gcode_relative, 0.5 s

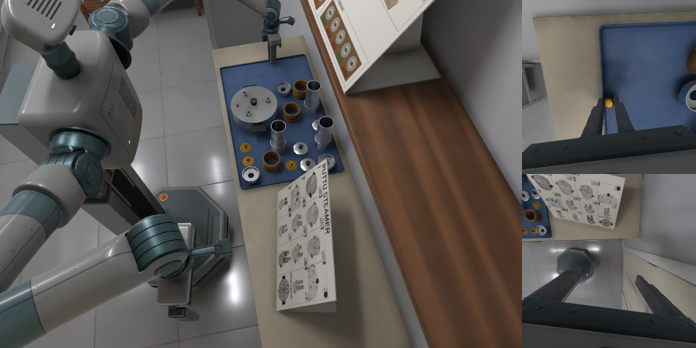R 370 -476 474, 0 0 -100, 0 -100 0, 128. L 553 606 26, 0 0 -100, 28 -96 0, 22. Base. Camera 532 -618 1209, -3 47 -88, 100 -1 -4

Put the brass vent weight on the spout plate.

T1 G91 G1 X0.4 Y0.9 Z0.2
T2 G91 G1 X-8.4 Y-19.2 Z35.2 A0.2 B0.0 C4.1 S9.5
M100 (base) 0.1 0.2 0.1
